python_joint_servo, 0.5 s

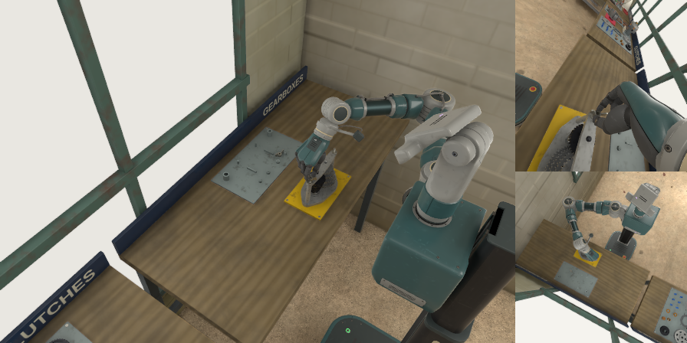R joints 80 74 -76 121 111 -64 -37, 413 -166 146, 0 0 -100, 18 98 0, 2, tips 16 36 124, 16 61 125, 7 45 62, -10 43 56, -22 42 51. Torso joints 649. Base. Camera 64 644 1091, 39 -56 -73, -82 -57 0
arm.servo_j([1.396, 1.287, -1.330, 2.107, 1.939, -1.122, -0.653])
arm.gripper.move(0.002)
arm.move_thumb(0.016, 0.036, 0.124)
arm.move_index(0.016, 0.061, 0.125)
arm.move_middle(0.007, 0.045, 0.062)
arm.move_ring(-0.010, 0.043, 0.056)
arm.move_little(-0.022, 0.042, 0.051)
torso.move(0.649)
base.move(0.000, 0.000, 0.000)

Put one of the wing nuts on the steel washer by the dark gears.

arm.servo_j([1.387, 1.307, -1.336, 2.131, 1.899, -1.084, -0.585])
arm.gripper.move(0.000)
arm.move_thumb(0.018, 0.046, 0.121)
arm.move_index(0.018, 0.050, 0.122)
